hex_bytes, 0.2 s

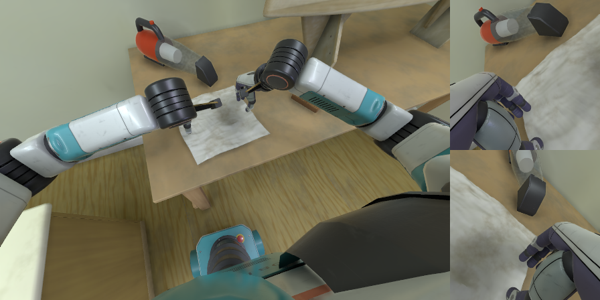R 65 399 388, 0 100 0, -42 0 91, 40, tips 15 20 122, 21 75 123, 4 75 123, -12 75 120, -28 77 107. L -125 399 299, 0 100 0, 43 0 -90, 40, tips 15 -20 122, 21 -75 123, 4 -75 123, -12 -75 120, -27 -75 107. Camera 445, 0 89 46, 100 0 0

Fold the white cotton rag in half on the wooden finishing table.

80480580A80080080091D8008008008008008008008008008008008008008008008008008008008008009008008008008008008008008008008008008007FB7EA7FA
